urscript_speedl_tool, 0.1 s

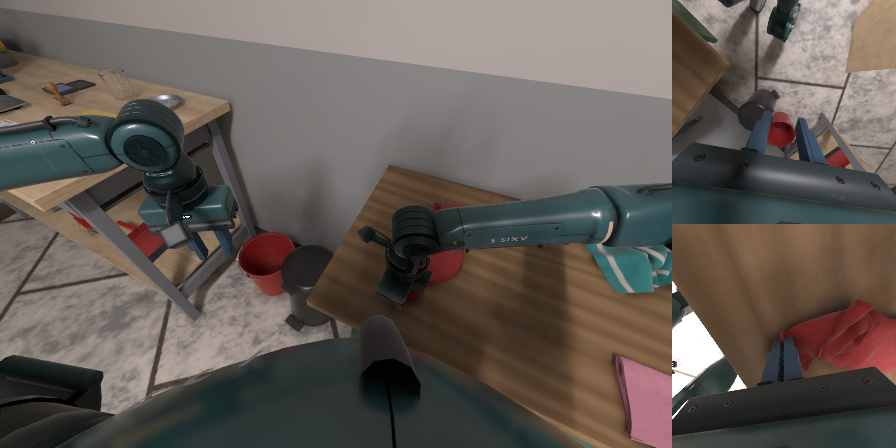R 122 478 244, 6 100 5, 52 -7 85, 3. L -205 347 259, 0 100 0, -99 0 -12, 34. Base. Camera 1294, 0 73 68, 100 0 0

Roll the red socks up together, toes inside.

speedl(in_tool([0.001, -0.024, -0.002, 0.00, 0.00, 0.00]), a=5) # right
rq_move(255) # right
speedl(in_tool([0.000, 0.000, 0.000, 0.00, 0.00, 0.00]), a=5) # left
rq_move(177) # left
set_base([0.000, 0.000, 0.00])
